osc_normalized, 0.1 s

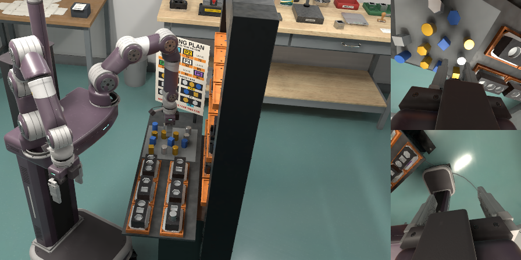R 274 -290 360, 0 1 -100, -1 -100 -1, 94. L 237 445 112, 0 0 -100, 59 -80 0, 36. Base. Camera 1048 -1012 1399, -33 72 -60, 88 47 7

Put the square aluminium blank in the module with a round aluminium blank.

[0.000, 0.000, 0.000, 0.000, 0.000, 0.000, -1.00, -0.101, 0.153, -0.007, -0.004, 0.003, 0.022, 0.24, 0.000, 0.000, 0.000]
